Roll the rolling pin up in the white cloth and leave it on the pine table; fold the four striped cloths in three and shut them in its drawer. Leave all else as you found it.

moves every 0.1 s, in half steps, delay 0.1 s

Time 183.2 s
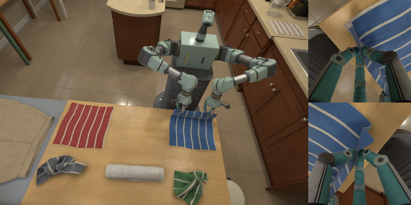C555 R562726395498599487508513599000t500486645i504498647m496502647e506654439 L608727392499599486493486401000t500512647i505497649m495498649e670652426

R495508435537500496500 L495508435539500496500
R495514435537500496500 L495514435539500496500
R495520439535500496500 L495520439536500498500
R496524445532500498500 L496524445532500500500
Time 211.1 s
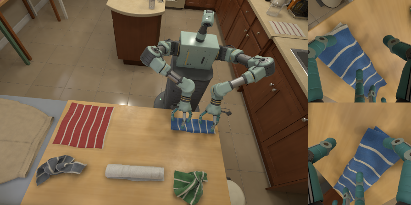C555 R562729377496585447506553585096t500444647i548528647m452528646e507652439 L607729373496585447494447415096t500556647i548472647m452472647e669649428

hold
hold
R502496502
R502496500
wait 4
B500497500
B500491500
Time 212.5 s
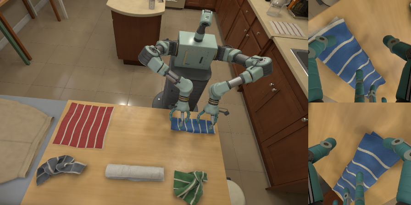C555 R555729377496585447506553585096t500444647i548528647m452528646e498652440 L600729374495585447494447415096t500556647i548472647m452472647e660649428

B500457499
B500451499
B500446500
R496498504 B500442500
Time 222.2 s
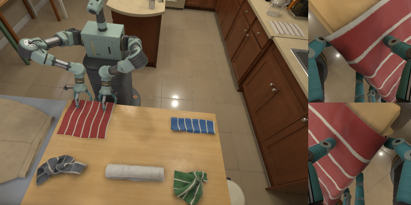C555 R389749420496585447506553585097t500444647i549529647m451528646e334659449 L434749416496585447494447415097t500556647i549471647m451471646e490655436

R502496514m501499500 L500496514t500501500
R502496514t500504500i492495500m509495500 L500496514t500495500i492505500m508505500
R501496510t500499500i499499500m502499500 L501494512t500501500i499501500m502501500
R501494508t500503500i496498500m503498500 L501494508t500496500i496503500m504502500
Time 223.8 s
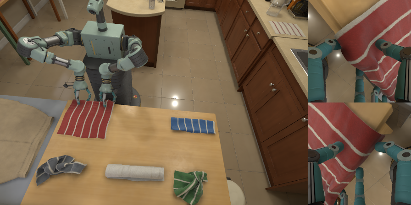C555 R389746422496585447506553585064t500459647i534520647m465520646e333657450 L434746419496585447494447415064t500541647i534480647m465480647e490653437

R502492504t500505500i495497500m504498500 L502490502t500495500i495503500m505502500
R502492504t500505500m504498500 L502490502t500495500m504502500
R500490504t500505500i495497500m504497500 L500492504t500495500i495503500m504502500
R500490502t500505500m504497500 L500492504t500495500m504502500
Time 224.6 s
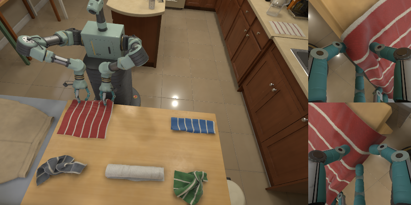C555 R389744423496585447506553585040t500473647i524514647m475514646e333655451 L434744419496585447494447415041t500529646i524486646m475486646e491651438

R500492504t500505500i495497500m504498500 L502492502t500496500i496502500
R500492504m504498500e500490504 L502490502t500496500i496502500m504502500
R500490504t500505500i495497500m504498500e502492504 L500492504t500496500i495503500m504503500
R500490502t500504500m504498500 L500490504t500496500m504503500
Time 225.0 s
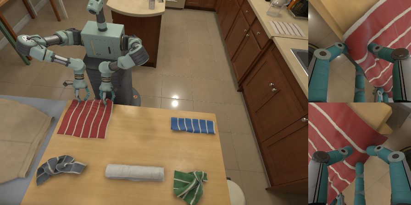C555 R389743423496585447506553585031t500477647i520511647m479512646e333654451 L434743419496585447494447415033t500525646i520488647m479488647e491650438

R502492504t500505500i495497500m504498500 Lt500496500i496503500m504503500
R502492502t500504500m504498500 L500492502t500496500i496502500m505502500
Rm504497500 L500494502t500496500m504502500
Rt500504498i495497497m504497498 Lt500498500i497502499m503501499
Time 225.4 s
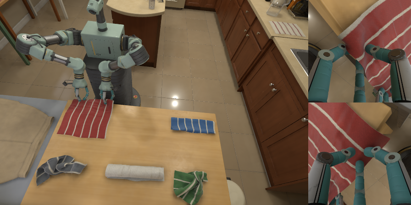C555 R389742423496585447506553585020t500483647i515509647m483510646e333653451 L434742420496585447494447415022t500520646i516491647m483491647e491650439

R500496502t500501500i500500499m502499500 Lt500489495i485509492m514508492
Rt500502500i498499500m501499500 Lt500496500i498502500m503502500
Ri499499500m501499500
Rt500508496i489494494m511494494 L502498504t500501501i500500501m499500501
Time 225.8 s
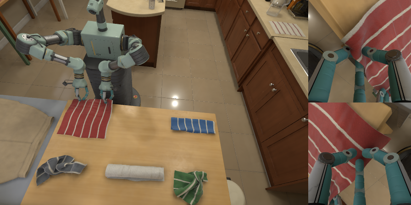C555 R389741423496585447506553585014t500486646i512507646m486508646e333653452 L434741420496585447494447415005t500513645i508496644m491495644e491650439

Rt500501500i500500501m501500500 Lt500489494i485508491m514508491
Rt500506497i493496496m507496496 Lt500484491i478512485m520512486
R502500502t500497502i504502503m496502503 Lt500499502i503498503m498499503
Rt500500502i501501502m500500503 L500500502t500496499i495503498m505503498
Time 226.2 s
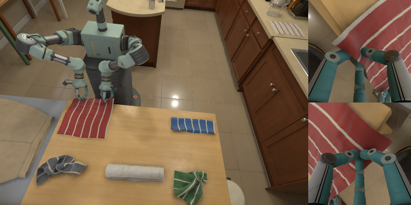C555 R389741423496585447506553585004t500489645i508505644m491505644e333653452 L434741420496585447494447415000t500511644i504497643m494496643e491650439

R502500504m499501503 Lt500486493i484510488m516510489
Rt500507497i492495496m508496496 Lt500480488i476515480m524514481
Rt500501500i500500501m501500500 Lt500484491i481512486m519511486
R500498502m499500501 Lt500487492i484511488m517510488
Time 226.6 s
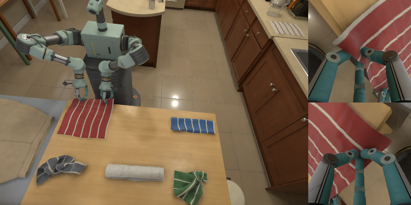C555 R389742423496585447506553585000t500492645i507504645m493504645e333653451 L434742420496585447494447415000t500510645i504496644m494496644e491650439

Rt500502502i498499502m501499502 Lt500482489i478514482m522513482
Rt500504500i496498500m503498500 Lt500479487i475515479m525515479
R500500502t500505500i495497500m504497500 Lt500479486i475515478
Rt500506499i494496499m505497499 Lm525515478
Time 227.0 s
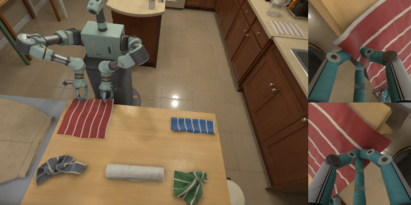C555 R389742423496585447506553585000t500493647i507504648m492504647e333653451 L434742420496585447494447415000t500509645i504497644m494496644e491650439

Rt500507499i494496499m506497499
Rt500507499i494496498m507496499
Rt500506497i493495496m506496497
R500498502t500517490i480488486m519489487
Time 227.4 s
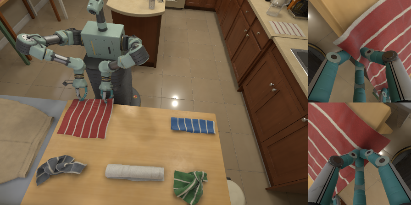C555 R389742423496585447506553585000t500494649i506504649m493504649e333653451 L434742420496585447494447415000t500509645i504497644m494496644e491650439

Rt500526483i469481474m530483475
Rt500530479i464479467m534480469
hold
L502498504
hold
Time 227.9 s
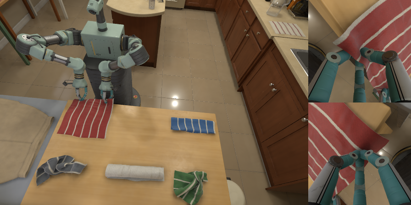C555 R389742423496585447506553585000t500495648i505504648m495504648e333653451 L434742420496585447494447415000t500509645i504497644m494496644e491650439

hold
hold
L500498502
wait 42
R502494502i467479470
R502490502t500521486i473483477m526484478
R502484504t500504494i491494491m509494491
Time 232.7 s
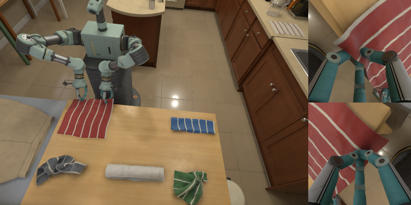C555 R389742423496585447506553585000t500495648i505504649m495504648e333653451 L434742420496585447494447415000t500509645i504497644m494496644e491650439

R500482504t500500498i499498497m502498497
R499480506t500491499i508504498m493504499
R499482508t500484500i514508499m486508500
R501484512t500479500i520512500m480512500
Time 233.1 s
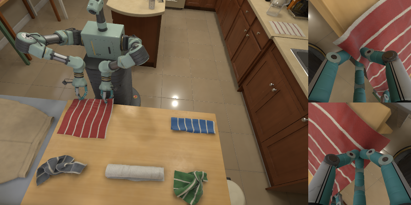C555 R389739424496585447506553585010t500486647i511506646m489506646e333651453 L434742420496585447494447415000t500509645i504497644m494496644e491650439

R502486516t500494500i507504501m493504501
R502488518t500497500i504502500m497502500
R502492518t500493500i506503500m494504500
R502498516t500482500i515508500m485509500
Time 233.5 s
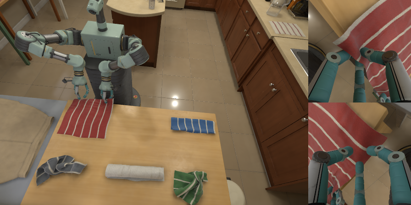C555 R389738426496585447506553585033t500475647i521512647m479512647e333650453 L434742420496585447494447415000t500509645i504497644m494496644e491650439

R502504514t500476500i521512500m479512500
R503510512t500475500i523513500m477513500
R501516510
R501520508
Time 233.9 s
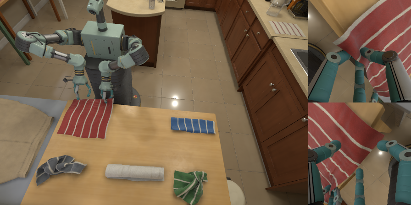C555 R390739428496585447506553585083t500450647i543524647m457525647e333650453 L434742420496585447494447415000t500509645i504497644m494496644e491650439

R499524506498500500500
R502526504e510520485
R500530502e512522485
R500532500498500500500
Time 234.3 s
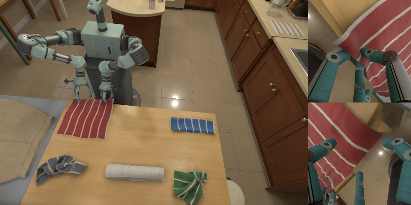C555 R390743428496584447506554584096t500444647i548528647m452528647e335654450 L434742420496585447494447415000t500509645i504497644m494496644e491650439

R500532498
R500528498496500500500
R500522496492500501500
R499518490488500501500
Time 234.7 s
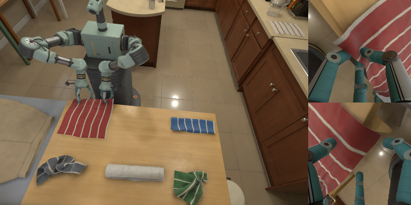C555 R390748428496584446506554584096t500444647i548528647m452528647e336657449 L434742420496585447494447415000t500509645i504497644m494496644e491650439

R498516486484500502500
R498510482486500502500
R498506480488500501500
R498502478490500501500
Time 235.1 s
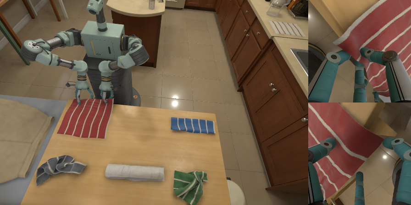C555 R389750425496579439506561579096t500444647i548528647m452528647e339660446 L434742420496585447494447415000t500509645i504497644m494496644e491650439

R498500478
R498500482494500501500
R500498484
hold
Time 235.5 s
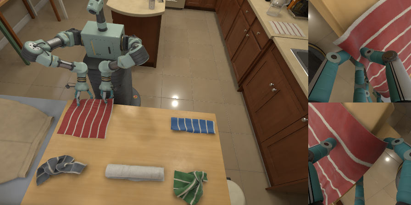C555 R389751421495577437506564577096t500444647i548528647m452528647e339661446 L434742420496585447494447415000t500509645i504497644m494496644e491650439

R500498496498500500500
hold
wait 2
R500496502t500502500i498499500m502499500
R500492504502500500500t500506500i493496500m506496500
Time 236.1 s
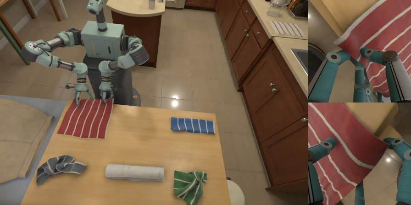C555 R389751420495577436506564576095t500444647i548528647m452528647e339661446 L434742420496585447494447415000t500509645i504497644m494496644e491650439

R500490504t500503500i498499500m502499500
R500490504t500504500i496498500m504498500e498490504
R502490504502500500500t500501500
R502490504t500508499i489494499m511494499
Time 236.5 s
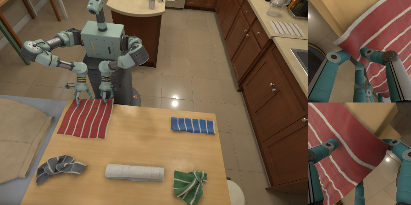C555 R389750421495577437506564577086t500449647i544526647m455526647e338660446 L434742420496585447494447415000t500509645i504497644m494496644e491650439

R502490504504500498500t500503500i498499500m502499500
R500490502t500505500i496497500m504497500
R500490502i497498500m503498500
R500490504502500500500t500510499i487493498m513493498 L500498502
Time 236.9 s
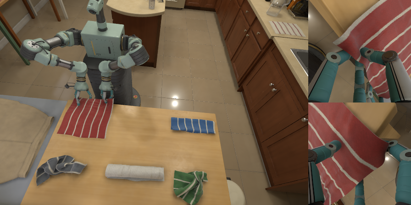C555 R389748421496578438506562578073t500455647i538522647m461522647e338659447 L434742420496585447494447415000t500509645i504497644m494496644e491650439

R502490504502500500500t500505500i496498500m504498500
R502490504504500500500t500505499i494497499m506497499
R502490504t500513497i486492496m514492496
R500488504t500504500i498499500m502499500
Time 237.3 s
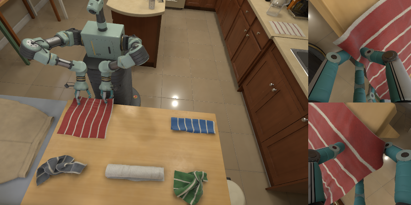C555 R389747421496579439506561579058t500461646i531518646m469518646e337658447 L434742420496585447494447415000t500509645i504497644m494496644e491650439

R500488504502500500500t500499501i500500501m500500501
R500490504t500502500i497498500m503498500
R500490504504500500500t500511498i487492496m514492496
R500490504t500502501i499499501m501499501
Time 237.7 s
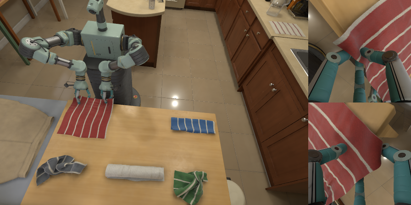C555 R389746422496580440506560580039t500469645i523513645m477513645e336657448 L434742420496585447494447415000t500509645i504497644m494496644e491650439

R500490504504500498500t500499502
R502490502t500503500i497498500m503498500
R502490504t500513495i484491493m516491493
R502490504502500500500t500516494i481489491m520488491
